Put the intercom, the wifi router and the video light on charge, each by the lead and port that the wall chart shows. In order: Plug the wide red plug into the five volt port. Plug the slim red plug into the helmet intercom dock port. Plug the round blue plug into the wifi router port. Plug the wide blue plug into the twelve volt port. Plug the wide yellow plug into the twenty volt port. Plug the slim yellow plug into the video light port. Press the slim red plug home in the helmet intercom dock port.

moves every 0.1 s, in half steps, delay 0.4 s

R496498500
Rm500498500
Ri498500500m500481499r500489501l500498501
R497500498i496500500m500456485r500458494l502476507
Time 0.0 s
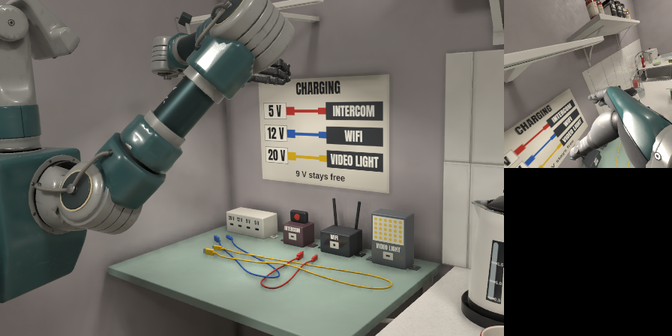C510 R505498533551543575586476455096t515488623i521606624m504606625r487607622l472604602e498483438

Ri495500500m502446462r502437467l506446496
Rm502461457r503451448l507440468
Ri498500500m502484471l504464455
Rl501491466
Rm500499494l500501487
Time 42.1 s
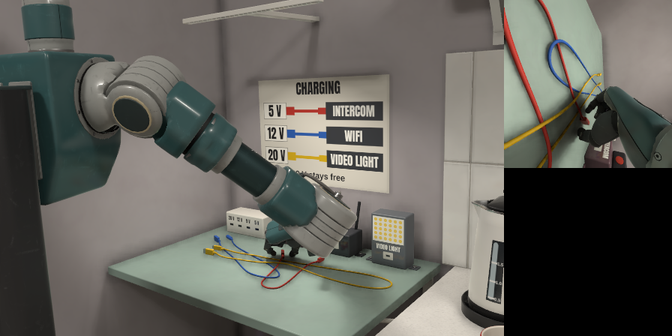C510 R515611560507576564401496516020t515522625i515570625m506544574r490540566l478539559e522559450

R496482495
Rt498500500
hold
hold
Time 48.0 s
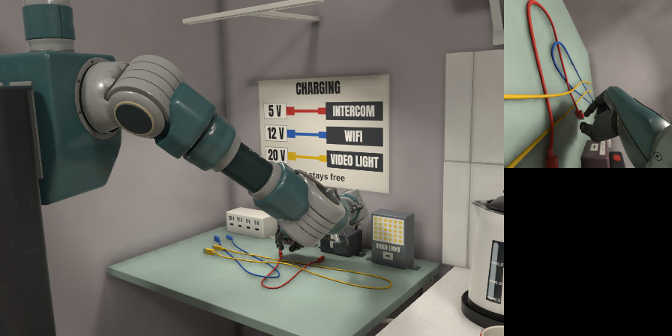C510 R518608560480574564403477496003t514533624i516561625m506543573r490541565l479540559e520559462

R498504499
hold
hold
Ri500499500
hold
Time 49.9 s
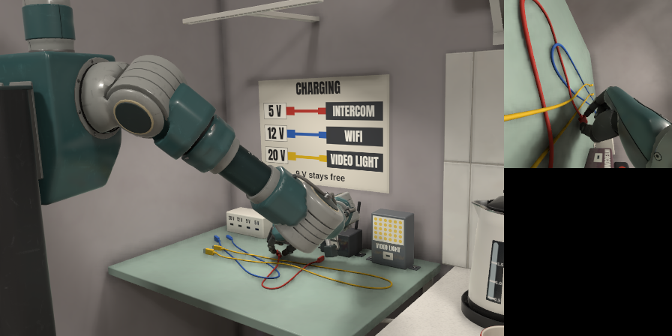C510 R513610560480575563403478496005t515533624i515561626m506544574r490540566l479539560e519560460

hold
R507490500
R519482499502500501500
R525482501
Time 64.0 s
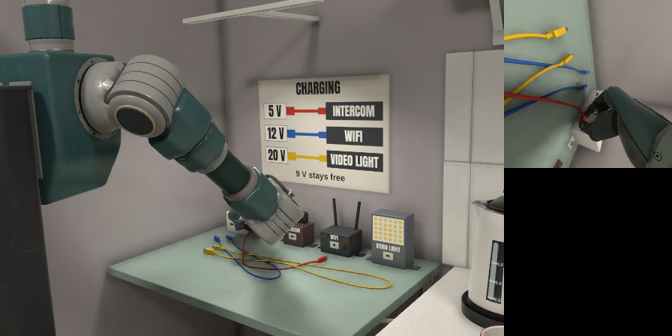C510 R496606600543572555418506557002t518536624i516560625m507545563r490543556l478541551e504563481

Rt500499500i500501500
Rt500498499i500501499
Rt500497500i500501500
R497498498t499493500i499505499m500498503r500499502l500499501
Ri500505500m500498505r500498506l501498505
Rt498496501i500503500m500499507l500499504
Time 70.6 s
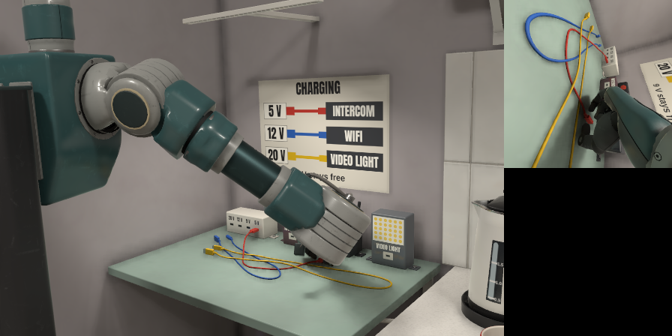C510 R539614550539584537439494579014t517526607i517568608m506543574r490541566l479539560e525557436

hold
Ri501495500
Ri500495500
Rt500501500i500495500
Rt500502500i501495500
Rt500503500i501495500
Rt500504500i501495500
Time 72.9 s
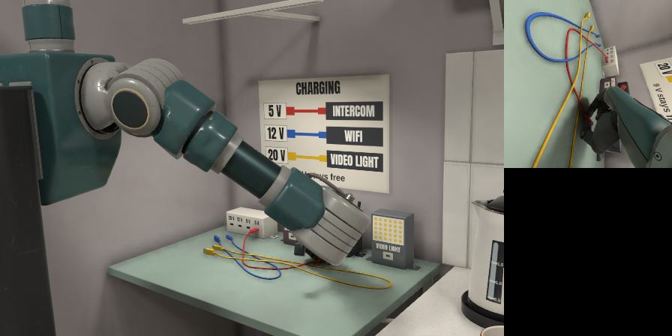C510 R539614550539584537439494579000t517535606i519553608m507544566r490540559l479540553e525557436

R497406498534498529500e503488463
R495404497545498538500r499501499l500500499e481516461
R497418498553500545500e451558469
R499438497555502544500
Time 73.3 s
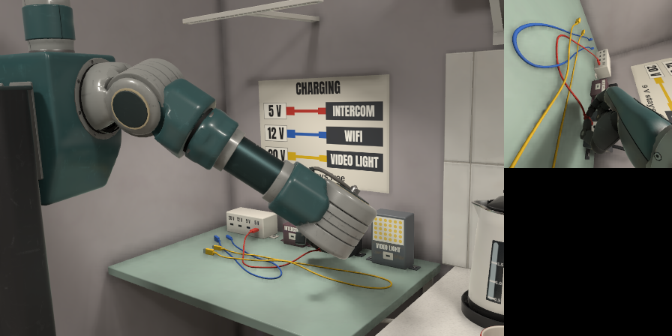C510 R539605550536584541438489578000t517535606i519553608m507544564r490542557l478541552e527554434

R499462497555504544500
R500472496555506544500
R498480496555502544500
R497480498554498543500
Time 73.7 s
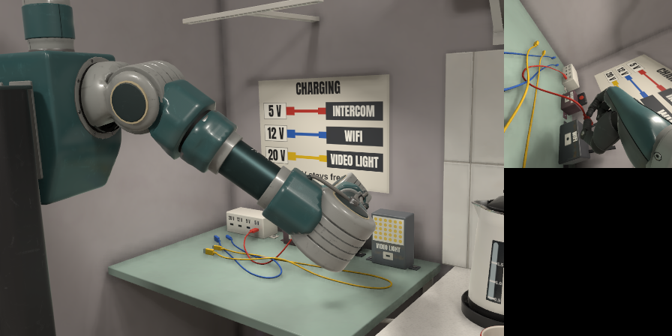C510 R537586551514574566446450568000t517535606i519553608m507545563r490543556l478542551e524556426

R496480500554494543500
R496482500553492540500
R489500496537484528500e469514568
R483522493515480511500e498498543
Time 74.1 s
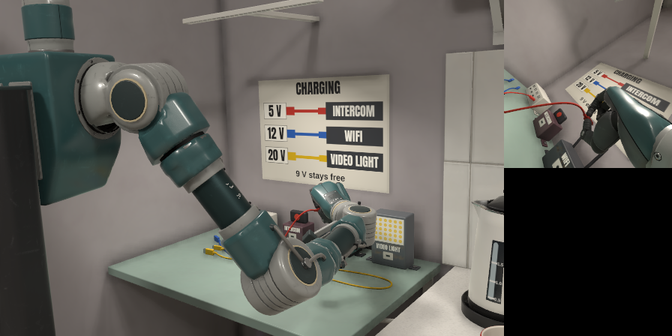C510 R537579551497546589467416543000t517535606i519553608m507545563r490543556l478542551e505575430

R486558492485484486500e523488509
R492590493464492467500e535482484
R496604495455498458500e536482477
R497598498455500458500e531484479
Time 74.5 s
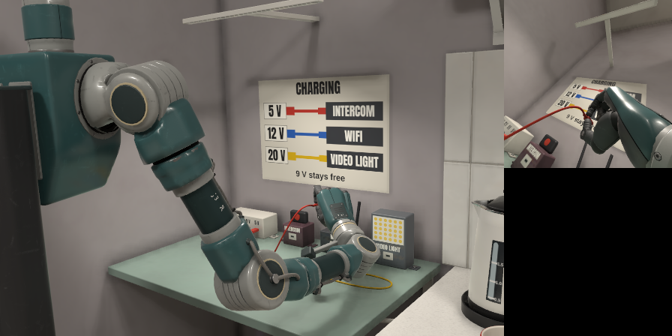C510 R536577551482516597487402513000t517535606i519553608m507545563r490543556l478542551e493582444

R497578501461500461500e526486480
R497556501466500466500e526486480
R497534498472500472500e523486481
R497522498475500479500
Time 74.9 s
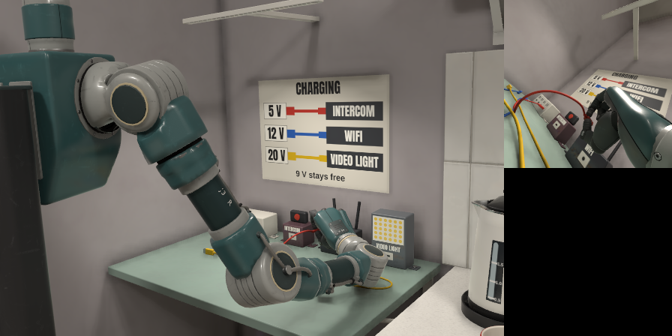C510 R535595550483541590466412534000t517535606i519553608m507545563r490543556l478542551e498580443

R497512498482500483500
R496508500486500487500
hold
hold
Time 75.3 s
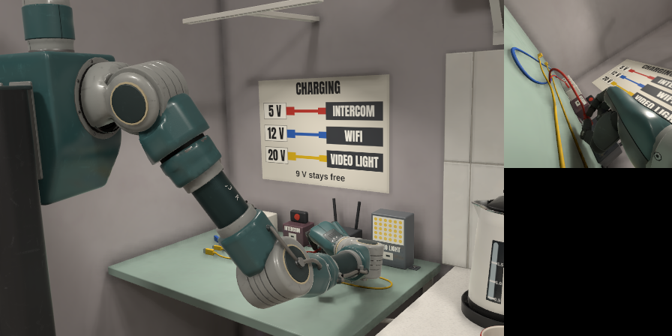C510 R536607549495562578449431552000t517535606i519553608m507545563r490543556l478542551e503577439

hold
Rt501503499i501497498
Rt500501500i500499500
Rt500499500i500501500
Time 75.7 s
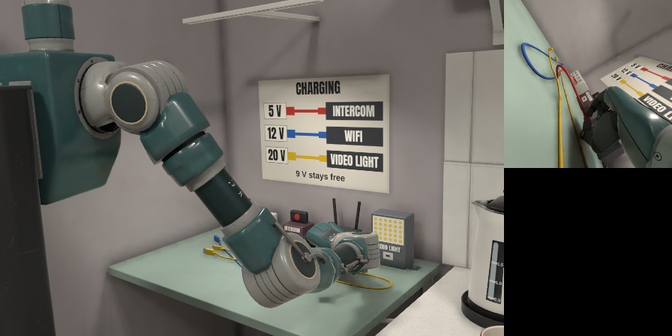C510 R536609549500569573444440557000t517535606i519553608m507545563r490543556l478542551e505575437

Rt500498500i500502500
Rt500497500i500503499
Rt500497501i499503500
Rt499493500i498510500m500499504r500500503l500499503
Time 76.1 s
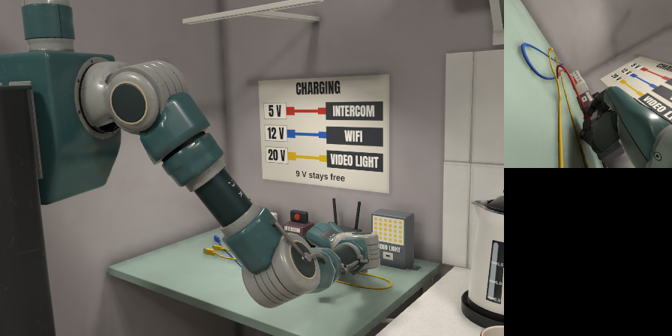C510 R536609549500569573444439557000t518535607i519553608m507545563r490543556l478542551e505575437

Rt500493501i499511500m500498507r500499504
Rt500496500i499508500m500499507r500498507l501498506
Rt500498500m500500506
R499494497m500501504r500501503l500500503
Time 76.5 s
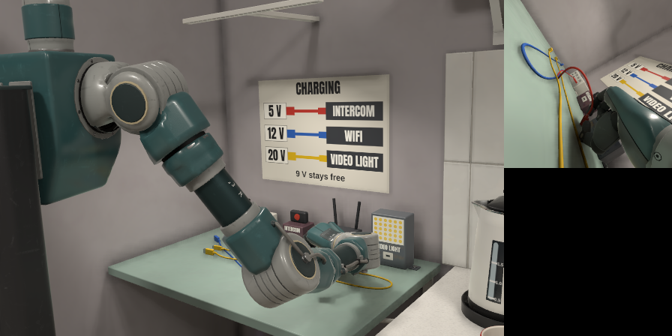C510 R536609549500569573444439557005t517531607i518557608m507545563r490543556l478542551e505575437

R499482497t501498500r500500502l500500502
R497474498496502491500m500500502r500500502
R495478497492504479500t501500500r500499502
R493488496485506466500t500501500l501500501
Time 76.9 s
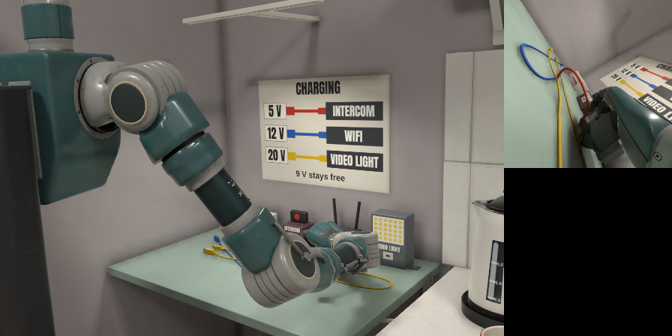C510 R536609549500569573444439557013t517527606i517567608m507543572r490541563l478539557e505575437

R491496495483508458500
R491496495482508455500
R491498495483508458500
R493496496483506462500
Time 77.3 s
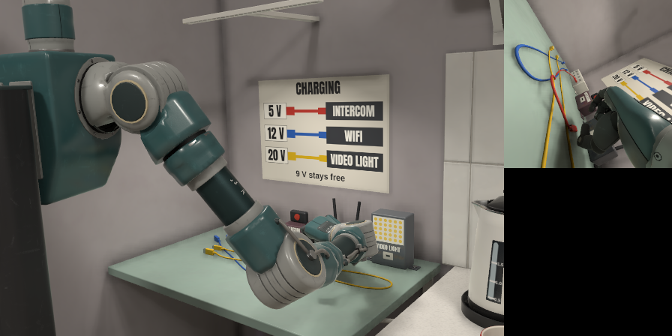C510 R536605549508571570440447560014t518526607i517567608m507543574r490541565l478539559e507574434

R491498495484504468500
R493496496488504472500
R494498499492504479500
R494498499495502485500e503498502
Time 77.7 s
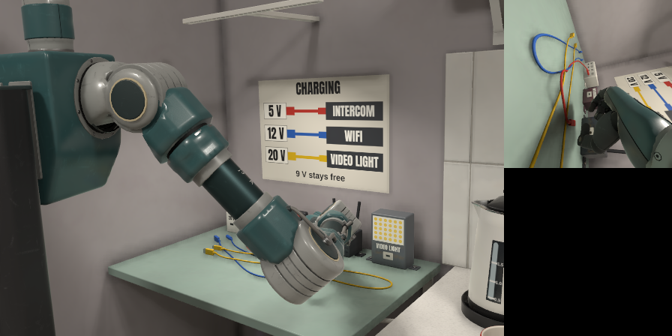C510 R535605548533573560432474569014t518526607i517567608m507543574r490540566l479539559e513568427

hold
hold
hold
R500506500498484499500
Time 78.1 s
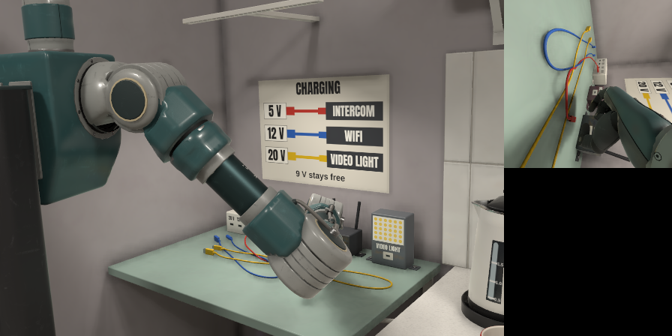C510 R535605547547571553431492572014t518526607i517567608m507543574r490540566l479539559e515566426

R504514500498468499500
R512518500498460499500
R509518501500458500500
R503516502502460501500
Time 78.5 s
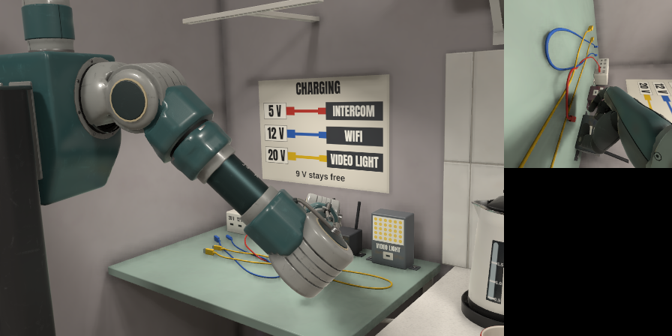C510 R535605547548570553431494572014t518526607i517567608m507543574r490540566l479539559e516565426

R501514503502468501500
R499520502500480500500
R497522501500490500500
R496516500
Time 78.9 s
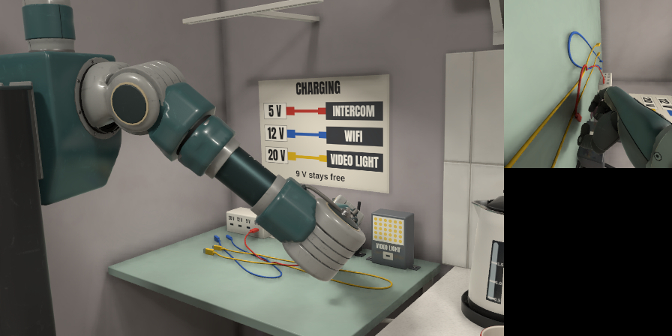C510 R537609547533571563414495550014t518526607i517567608m507543574r490540566l479539559e521561429

hold
hold
R497500498
hold
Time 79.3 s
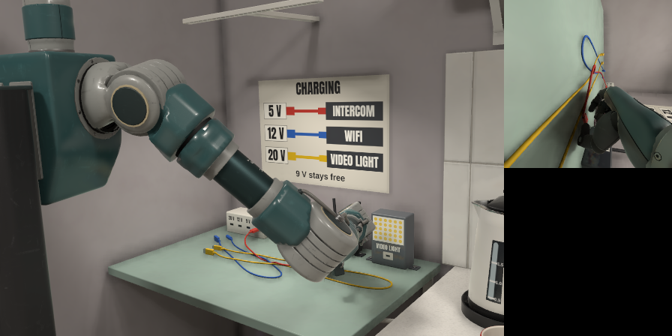C510 R537614548524571567408494539014t518526607i517567608m507543574r490540566l479539559e519563435

hold
hold
R498498499
hold
hold
R498500499
R498502499
hold
R497504501t500499500
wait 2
R497502498t501499501
hold
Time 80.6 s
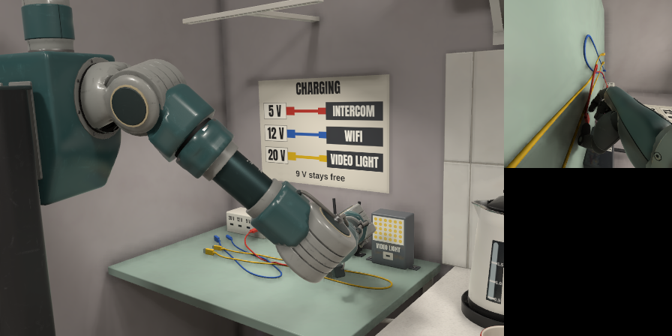C510 R537614548524571567408494539013t517527606i517567608m507543574r490540566l479539559e519564435

hold
Rt502502501i501497500
Rt502504501i501495500
Ri500495500
Rt501504500i500495500
Ri500495500
Rt501503500i500495500
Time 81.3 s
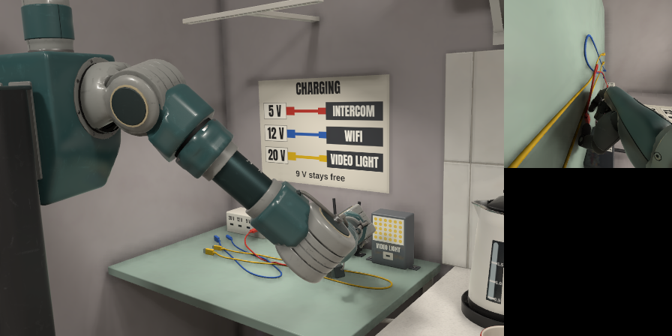C510 R537614548524571567408495539013t516527606i517567608m507543574r490540566l479539559e519564436

Rt502503500i501495500
Rt501503500i501495500
Rt501499500i500499499
Rt501501499i501497498m500500499r500500499
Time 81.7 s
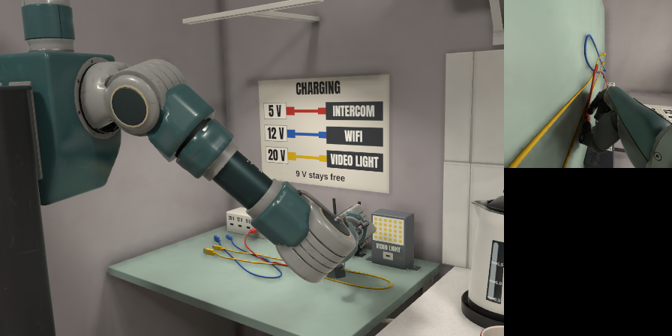C510 R537614548524571567408495539006t516531606i518560608m507543574r490540566l479539559e519564436

Rt501503498i501496497m500500497r500500497l500500497
Rt501503499
Rm500500497r500500497
R497502498m500500497r500500497l501501498
hold
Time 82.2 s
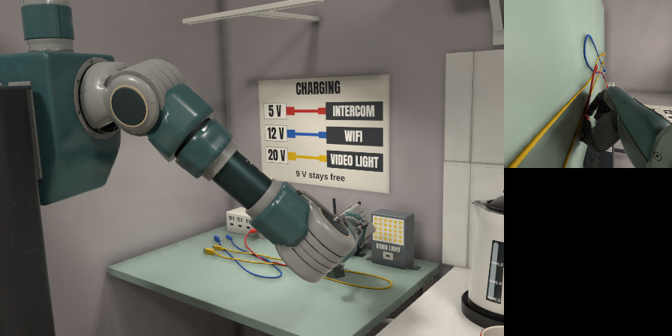C510 R537614548524571567408494539003t517533606i519557608m507543574r490540566l479539559e519564436

Rm500500497r500500497l501501498
R497488498t501506497i501491496m500500497r500501498l500501498
R497472498t502512494i503486492
R491452507500502500500t501514492i503484490m500501497r500501498l500500498
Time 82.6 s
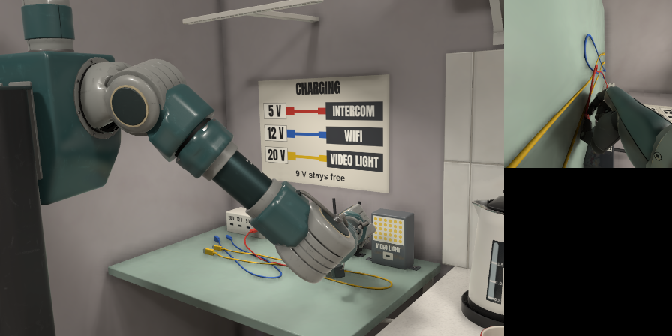C510 R537614548524571567408494539001t517534606i519558608m507543570r490540562l479540556e519564436

R482440519500506500500t501510494i503488493r500501498l500500498
R463444543498514499500t500507496i502491495m500501497r500501498
R443466566498522499500r500501498l500501499
R433484579501524498500
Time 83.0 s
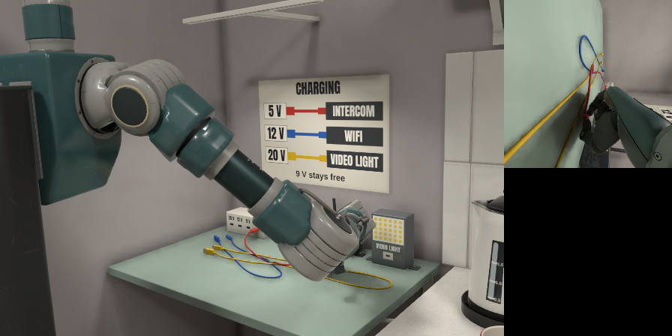C510 R537611548524571567408494539001t518534606i518557608m507544566r490541559l478541553e519563435

R434494577503524499500t501509495i502490494
R442494568501522498500t501511494i502488493
R449494556500518500500t501513493i502487492
R458494545501516498500t501514491i502485490
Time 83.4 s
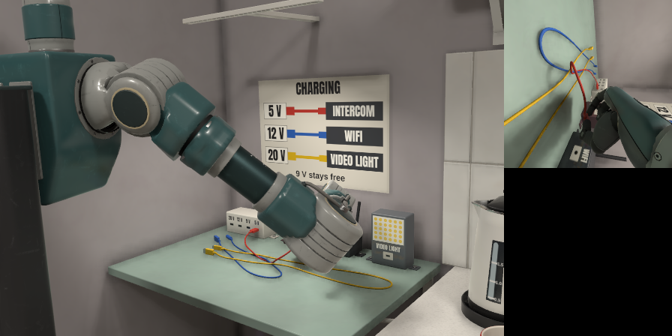C510 R529603558531571563413495549002t518534606i519557608m507545563r490542556l478542551e522561437

R465496535501512498500t501514492i503486491
R477496524501508498500t500509495i502490494m500501499r500501499l500500499
R489498510500504500500t500507496i502491495
R496500500
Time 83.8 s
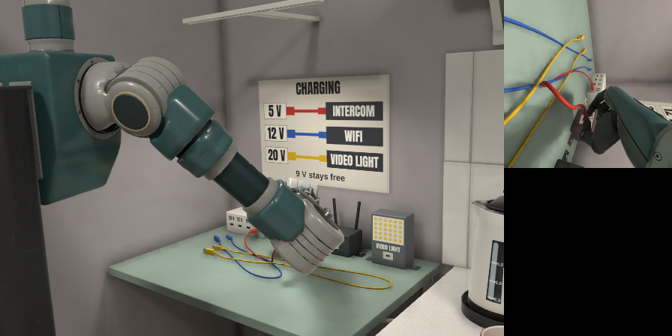C510 R519602571540571558421495561002t518534606i518557608m507545563r490543556l478542551e517565448

hold
R497498498
R497500501
R503516506497500501500
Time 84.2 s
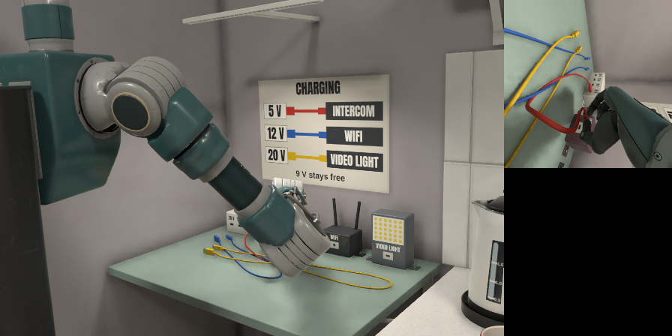C510 R516602576544570556424495565002t517534606i519557608m507546562r490543555l478542550e512569453

R511532513496500500500
R513534517496500500500
R511522516
R505510507498500499500
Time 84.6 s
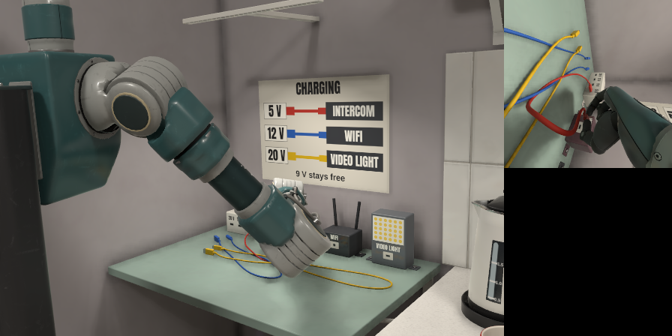C510 R516602576543570556424495565002t517534606i519557608m507546562r490543555l478542550e512569453

hold
hold
hold
R498498499
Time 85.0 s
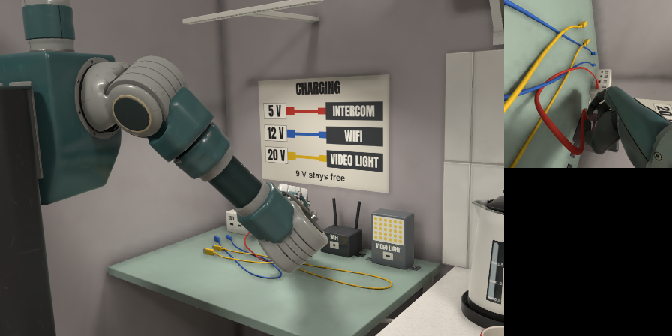C510 R519608579543572554424497565002t517534606i519557608m507546562r490543555l478542550e511568457

R500498500501500503500
R502500504502498504500
R504500505
R502498504502498501500
R501498503
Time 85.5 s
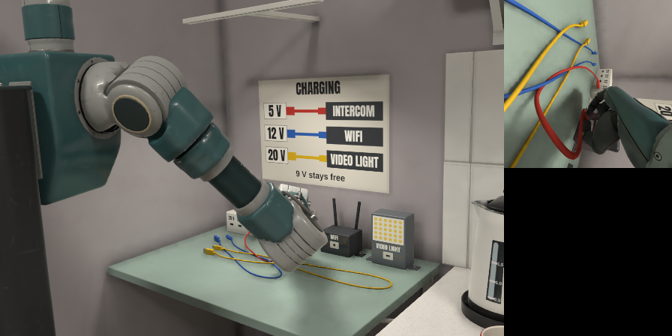C510 R519608579544572554424498565002t517534606i519557608m507546562r490543555l478542550e511568458

R501498503
R501498503
R501498503t501509495i502490494m500499501l501500501
Rt501511494i502488493
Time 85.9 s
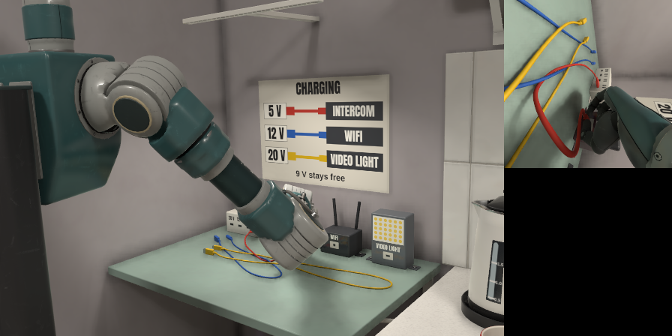C510 R520608580542572555423495564002t517534606i519557608m507546562r490543555l478542550e512568459

Rt501513493i501487492
Rt501514492i501486491
Rt501516490i502484489
Rt502517489i504483489
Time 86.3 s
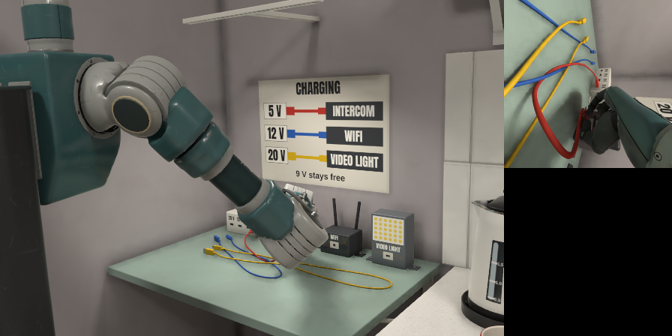C510 R520608580541572555423495564002t518534606i520557608m507545562r490543555l478542550e512567459

hold
R500498500498500499500
R499498502492500498500
R499496502486500496500
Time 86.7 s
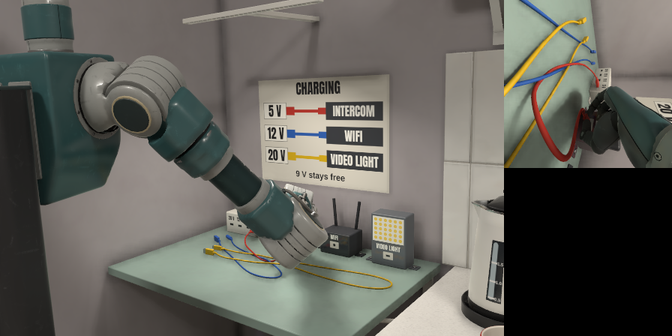C510 R520608580541572555423495564002t518534607i518557608m507545563r490543555l478542551e512567459

R498496503481500496500
R499496502481502496500
R501496503489502496500
R501498503495500497500
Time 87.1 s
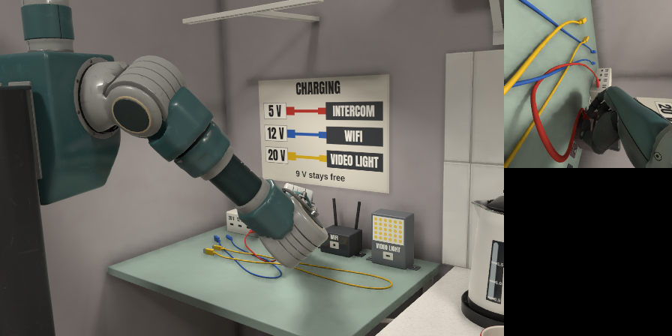C510 R520608580541573554423497564002t518534607i518557608m507545563r490543555l478542551e512567460

R502498504
R504498505
hold
R504498505
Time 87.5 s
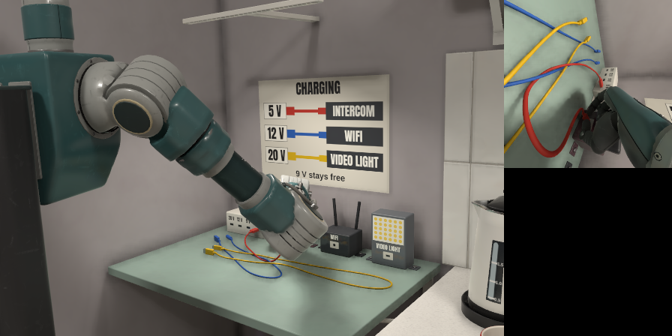C510 R520608580544578545424506564002t518534607i518557608m507545563r490543555l478542551e513565464

hold
Rt500518488
hold
hold
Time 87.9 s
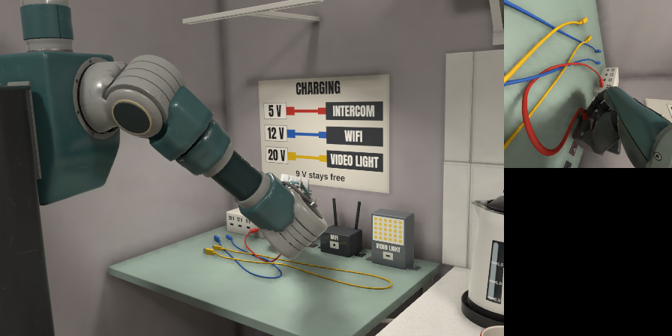C510 R521608580544578545423506564002t519534607i518556608m507545563r490543555l478542551e513565465

R506500506
hold
R508500507
R508498510
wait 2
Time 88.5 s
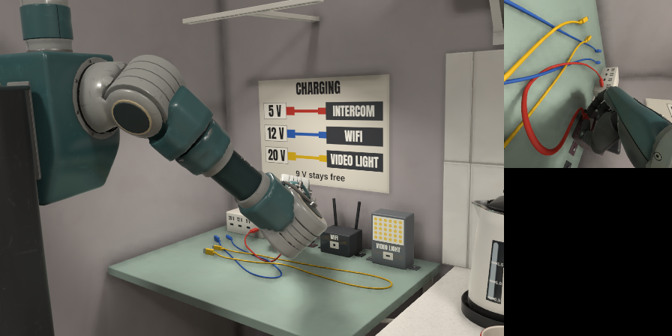C510 R521608581544578545423506564002t519534607i518557608m507545563r490543555l478542551e513565465

hold
hold
R503498502
R502498501
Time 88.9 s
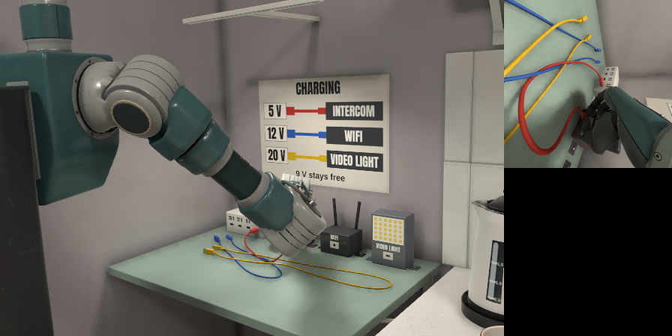C510 R521608581544578545423506564002t519534606i518557608m507545563r490543555l478542551e513564466

R501498498
R499498497
hold
hold
Rt499513491i503487492
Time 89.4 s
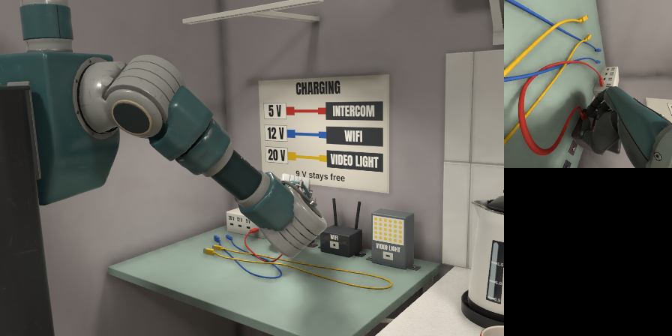C510 R521608581544578545423506564002t519534606i518557608m507545563r490543555l478542551e513564465

Rt500505498i501495498
Rt500499500i500501500
Rt500498500
Rt500497500i499502500
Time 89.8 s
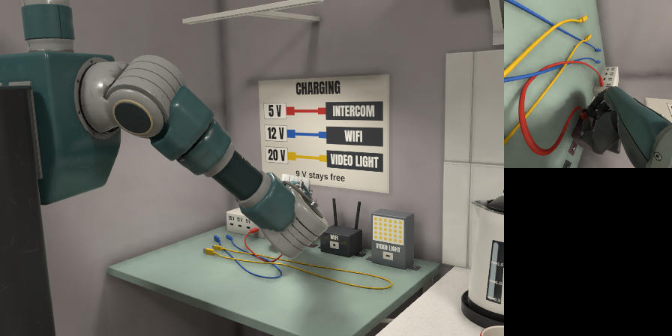C510 R521608581544578545423506564001t519534606i518557608m507545563r490543555l478542551e513564465

R497498498t500497500i499503500
Rt500495500i499507500m500500502r500499501l500499501
Rt499497500m500499506r500497503
Rr500499505l500498505
Rm499500506r500499504l500499504
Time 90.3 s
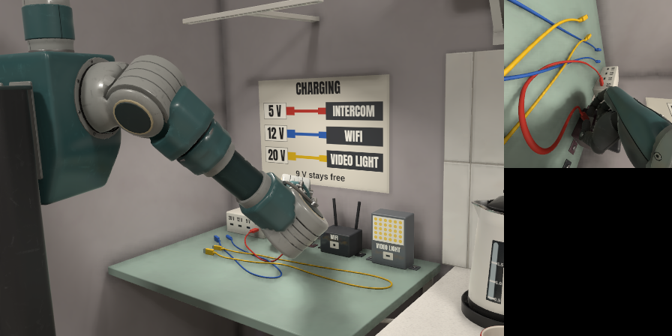C510 R522608581544578545423506564004t518532606i518558608m507545563r490543555l478542551e513564465

Rm499500505r500499506l501498504
Rm500500504r500499505l501499504
Rr500500504
Rm500500502r500500502
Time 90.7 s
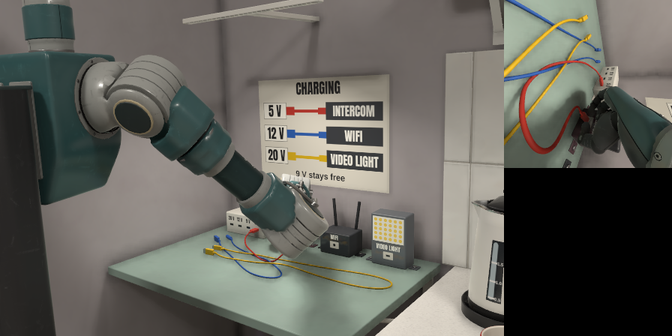C510 R521608581544578545423506564011t518528606i517565608m507544568r490541558l478540553e513564465

Rl500500501
hold
R498500496504500498500
R497504494512502495500
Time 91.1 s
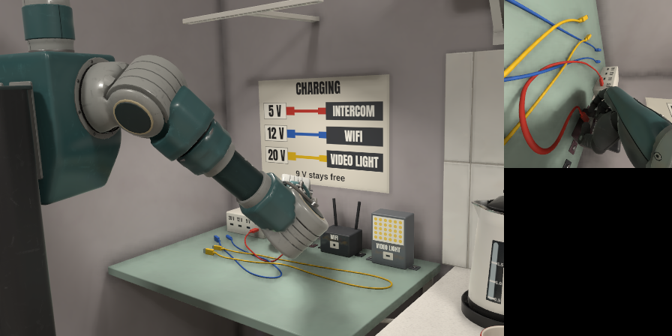C510 R521608581544578545423506564011t517528606i517565608m506544573r490540565l479539558e513564465

R497506489518502492500
R497506489518502492500
R498504492516500493500
R498504496513500494500
R499502497
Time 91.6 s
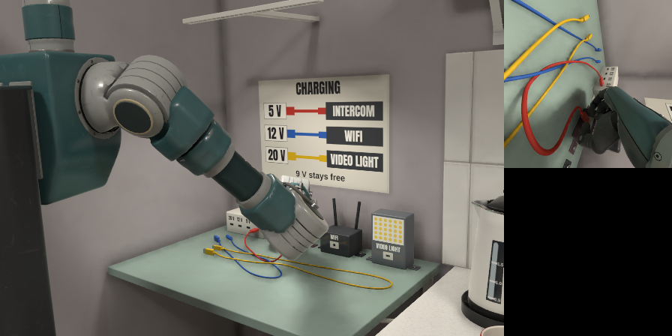C510 R521608581545576547424505564011t517528606i517565608m506543574r490540566l479539559e513565463

R497500498504502498500
hold
hold
hold
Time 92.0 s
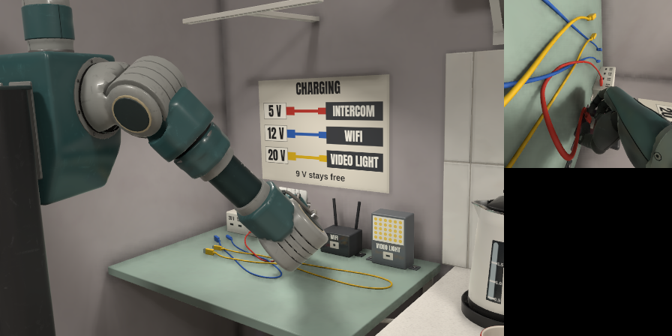C510 R521609579549568555424502565011t517528606i517565608m506543574r490540566l479539559e512568458

Rt500505500i501494500
hold
Ri501494500
Rt500502500i501494499
Ri500497499
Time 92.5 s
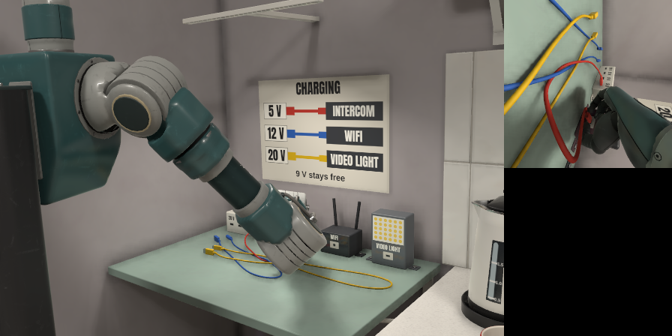C510 R521609579550566556425501566011t517528606i517565608m506543574r490540566l479539559e511569457

Rt500501498i500496497m500500499
Rt501505496i501493495m500500497r500500497l501501498
Rt501509495i502490494
Rm500500497r500500497l501500497
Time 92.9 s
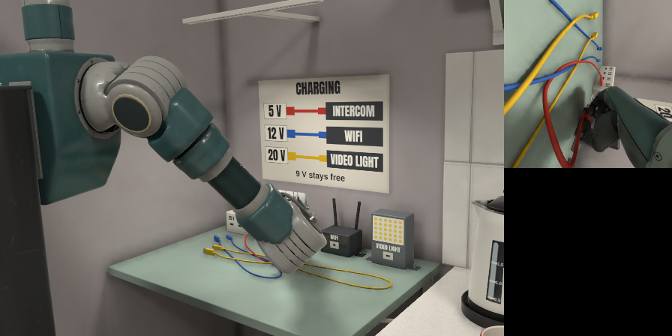C510 R521609579550566556425501566003t517533607i519559609m506543574r490540566l479539559e511569457

Rt501509497i502488494m500500497r500500497l500500498
Rm500500497l500500498
Rm500500497r500500497l500500498
Ri503487493m500500497l500501498
